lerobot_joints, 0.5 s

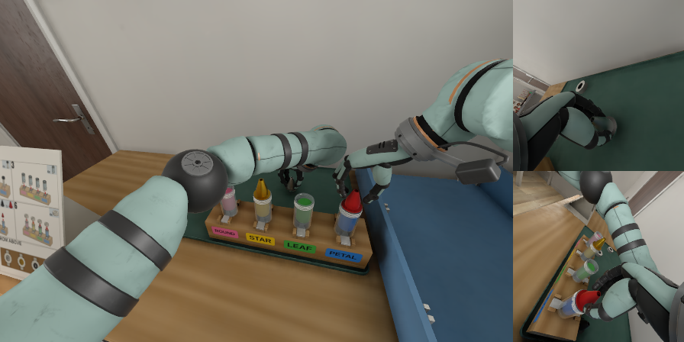R joints 92 59 -44 104 127 -92 25, 513 -80 1030, 0 0 -100, 35 94 0, 25, tips 13 20 105, 18 58 106, 3 58 105. L joints 116 18 -99 45 114 -107 139, 686 47 899, 0 0 -100, -59 -81 0, 17, tips 12 -25 104, 18 -56 106, 3 -53 105. Torso joints 149. Base. Head 14 21. Camera 223 21 1275, 79 23 -57, 24 -97 -6
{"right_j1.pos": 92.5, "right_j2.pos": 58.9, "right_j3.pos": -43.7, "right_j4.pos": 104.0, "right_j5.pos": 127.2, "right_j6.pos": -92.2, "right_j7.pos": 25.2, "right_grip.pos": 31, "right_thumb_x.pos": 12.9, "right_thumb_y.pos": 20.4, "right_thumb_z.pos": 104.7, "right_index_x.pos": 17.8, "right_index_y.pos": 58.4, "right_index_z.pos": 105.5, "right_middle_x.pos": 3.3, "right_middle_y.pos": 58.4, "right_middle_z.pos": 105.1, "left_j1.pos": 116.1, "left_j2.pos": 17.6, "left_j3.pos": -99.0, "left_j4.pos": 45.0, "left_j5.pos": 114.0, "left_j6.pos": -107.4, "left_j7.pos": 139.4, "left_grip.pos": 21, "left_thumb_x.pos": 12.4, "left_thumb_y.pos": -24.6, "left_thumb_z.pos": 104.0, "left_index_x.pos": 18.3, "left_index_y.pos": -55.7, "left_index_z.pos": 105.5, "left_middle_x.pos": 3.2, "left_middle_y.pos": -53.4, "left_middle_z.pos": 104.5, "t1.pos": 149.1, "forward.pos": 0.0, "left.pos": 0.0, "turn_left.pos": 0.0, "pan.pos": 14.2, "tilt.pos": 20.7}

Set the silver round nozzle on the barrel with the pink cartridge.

{"right_j1.pos": 88.8, "right_j2.pos": 54.9, "right_j3.pos": -44.6, "right_j4.pos": 95.2, "right_j5.pos": 121.7, "right_j6.pos": -90.1, "right_j7.pos": 18.7, "right_grip.pos": 43, "right_thumb_x.pos": 13.0, "right_thumb_y.pos": 16.6, "right_thumb_z.pos": 104.7, "right_index_x.pos": 17.9, "right_index_y.pos": 63.5, "right_index_z.pos": 105.5, "right_middle_x.pos": 3.3, "right_middle_y.pos": 62.9, "right_middle_z.pos": 105.1, "left_j1.pos": 122.6, "left_j2.pos": 47.7, "left_j3.pos": -93.6, "left_j4.pos": 90.4, "left_j5.pos": 107.8, "left_j6.pos": -102.2, "left_j7.pos": 130.3, "left_grip.pos": 3, "left_thumb_x.pos": 14.5, "left_thumb_y.pos": -36.2, "left_thumb_z.pos": 100.6, "left_index_x.pos": 17.3, "left_index_y.pos": -45.5, "left_index_z.pos": 102.4, "left_middle_x.pos": 4.1, "left_middle_y.pos": -49.2, "left_middle_z.pos": 103.4, "t1.pos": 149.1, "forward.pos": 0.1, "left.pos": 0.0, "turn_left.pos": 0.0, "pan.pos": 14.2, "tilt.pos": 20.6}
